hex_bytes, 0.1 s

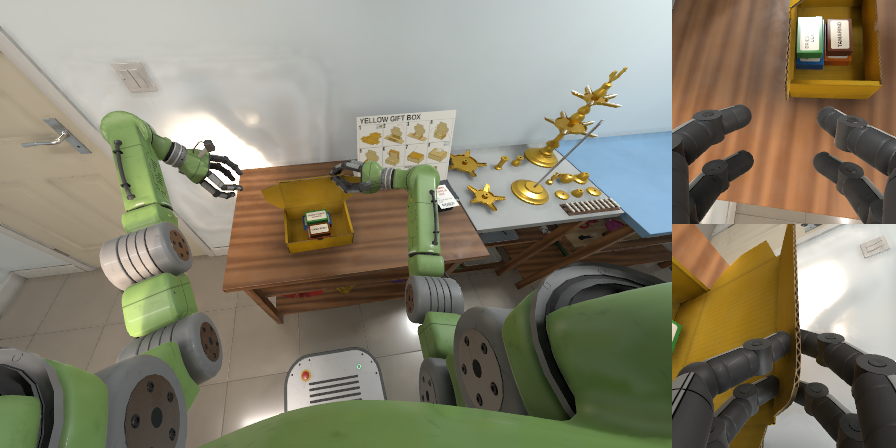R 3 493 530, -89 27 36, -10 -90 42, 0, tips 19 -1 143, 18 12 147, -18 4 145, -18 -10 147. L -312 493 500, 56 80 21, 22 11 -97, 44, tips 19 30 146, 18 -30 147, -18 -30 147, -18 30 147. Base. Head -8 55. Camera 1521, 0 82 57, 100 0 0

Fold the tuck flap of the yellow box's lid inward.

8027B78097587D9668FFF8008008008008008008008008008007FC810800800800800800800A66800800800800800800800800800800800800800800800800800
